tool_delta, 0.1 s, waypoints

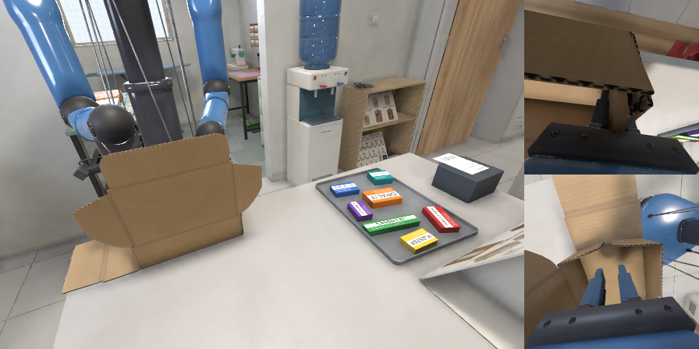R -297 366 462, 0 100 0, -38 0 92, 26. L -100 431 529, 23 87 -43, 92 -4 40, 15. Base. Camera 1234, -3 51 86, 100 5 0

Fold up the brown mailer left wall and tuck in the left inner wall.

R500497501500500499500 L507501514499498500497 B500500500
